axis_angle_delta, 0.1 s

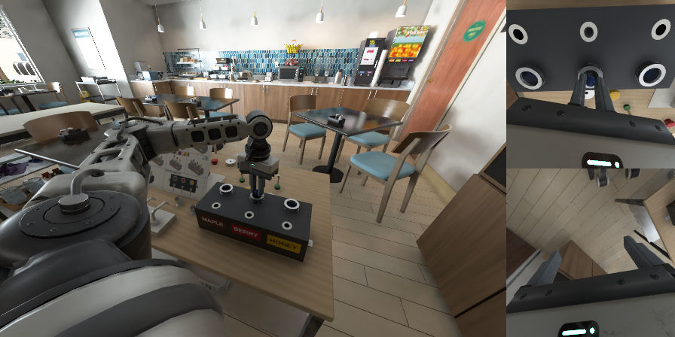R 311 -256 445, 0 0 -100, 0 100 0, 110. L 383 361 137, 0 0 -100, -23 97 0, 16. Base. Head 48 32. Camera 100 66 478, 57 63 -54, 74 -67 0

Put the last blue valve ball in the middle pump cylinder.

left position: 0.0 0.0 -0.6; rotation: -0.60 -0.68 -0.43 0.1; gripper: 0.0
base: 0.0 0.0 0.0
head: -0.1 0.0
